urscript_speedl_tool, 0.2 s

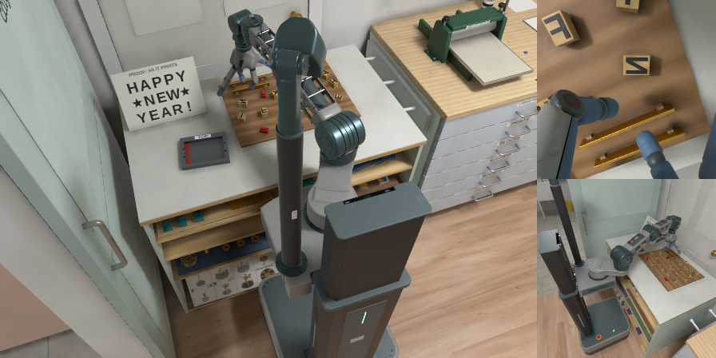R -134 1127 1367, 0 100 -1, -60 0 80, 35, tips 0 -24 158, 124 0 138, 0 29 158, -124 0 138. Base. Camera 1206, -4 78 62, 100 5 0

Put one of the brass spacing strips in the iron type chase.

speedl(in_tool([-0.095, 0.089, 0.024, -0.07, 0.00, 1.04]), a=5)
rq_move(224)
set_thumb([0.000, 0.006, 0.001])
set_index([0.000, 0.000, 0.000])
set_middle([0.000, -0.033, 0.000])
set_ring([0.000, 0.000, 0.000])
set_base([0.000, 0.000, 0.00])
